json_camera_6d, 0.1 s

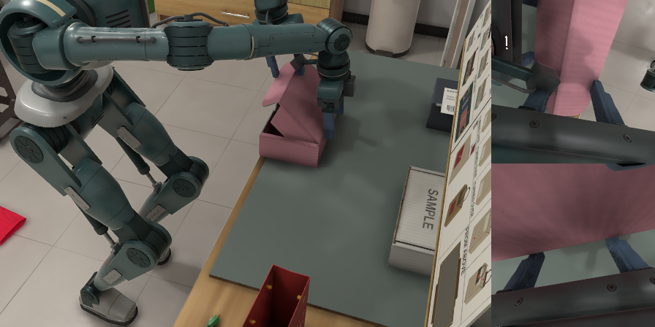R 198 -95 1290, 11 77 63, 33 -63 71, 85. L 94 -208 1284, 28 78 56, -90 1 44, 51. Base. Camera 851, 0 -75 -67
{"right": {"position": [0.198, -0.095, 1.290], "rotation": [-0.939, -0.125, 0.322, 0.326, -0.630, 0.705], "gripper": 0.085}, "left": {"position": [0.094, -0.208, 1.284], "rotation": [-0.332, 0.627, -0.705, -0.900, 0.014, 0.436], "gripper": 0.051}, "base": [0.000, 0.000, 0.000]}

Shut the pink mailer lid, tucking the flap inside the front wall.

{"right": {"position": [0.194, -0.097, 1.290], "rotation": [-0.940, -0.141, 0.310, 0.326, -0.631, 0.704], "gripper": 0.085}, "left": {"position": [0.094, -0.207, 1.284], "rotation": [-0.333, 0.626, -0.705, -0.900, 0.014, 0.436], "gripper": 0.050}, "base": [0.000, 0.000, 0.000]}
